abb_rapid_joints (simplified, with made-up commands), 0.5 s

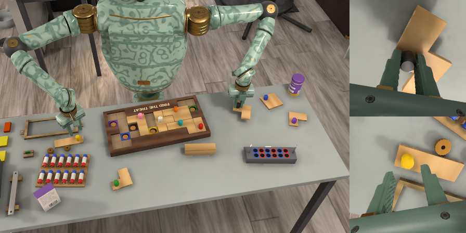R joints 90 61 -112 116 -127 80 -10, 383 -291 942, 0 0 -100, 71 -71 0, 37. L joints 79 107 -115 131 83 -68 53, 196 451 923, 0 0 -100, -7 100 0, 20. Torso joints 408. Base. Camera 1363 161 2195, -65 -1 -76, -2 100 1
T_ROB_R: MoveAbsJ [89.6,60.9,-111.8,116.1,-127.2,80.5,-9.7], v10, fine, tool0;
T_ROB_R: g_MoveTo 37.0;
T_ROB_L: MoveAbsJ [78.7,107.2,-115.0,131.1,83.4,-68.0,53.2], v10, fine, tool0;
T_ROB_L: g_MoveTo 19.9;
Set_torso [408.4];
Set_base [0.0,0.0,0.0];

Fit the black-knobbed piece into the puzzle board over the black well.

T_ROB_L: MoveAbsJ [79.5,90.5,-102.3,134.3,95.2,-84.7,48.8], v300, fine, tool0;
T_ROB_L: g_MoveTo 0.1;
Set_base [0.0,-0.1,0.0];
